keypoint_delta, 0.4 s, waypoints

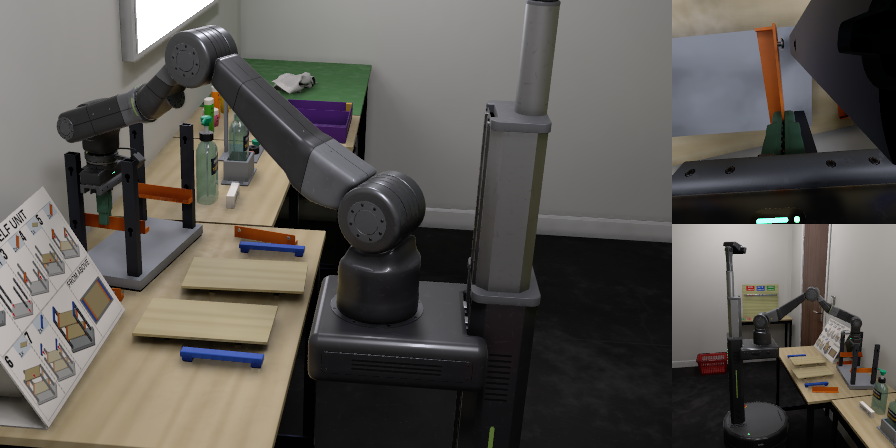R -475 750 1850, 0 100 -1, -26 -1 -97, 1. Base. Camera 1669, 1 37 93, 100 -3 0

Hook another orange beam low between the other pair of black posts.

R497499493499501497501501506 B500500500
